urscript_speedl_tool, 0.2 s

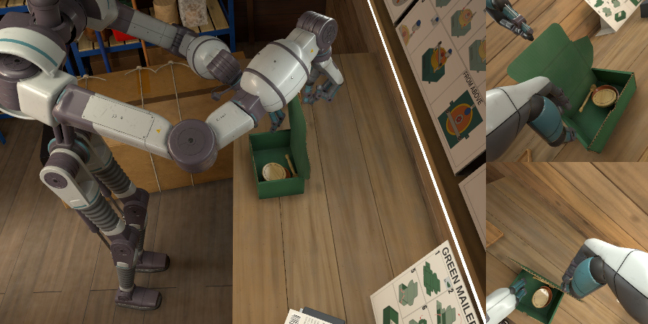R 152 957 1149, -45 89 -6, 88 46 12, 0, tips 21 48 153, 25 65 155, 9 54 93. L 9 1138 1244, 8 99 7, -95 5 31, 44, tips 21 -26 154, 34 -90 155, 9 -90 155. Base. Camera 1278, -4 73 68, 100 5 0

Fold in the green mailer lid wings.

speedl(in_tool([0.004, -0.053, 0.053, -0.10, -0.02, -0.01]), a=5) # right
rq_move(255) # right
set_thumb([0.002, 0.008, -0.001]) # right
set_index([0.002, -0.008, -0.002]) # right
set_middle([0.000, -0.006, -0.017]) # right
speedl(in_tool([-0.190, 0.097, -0.027, 0.16, -0.18, 0.86]), a=5) # left
rq_move(158) # left
set_thumb([0.000, 0.000, 0.000]) # left
set_index([0.000, 0.000, 0.000]) # left
set_middle([0.000, 0.000, 0.000]) # left
set_base([0.000, 0.000, 0.00])
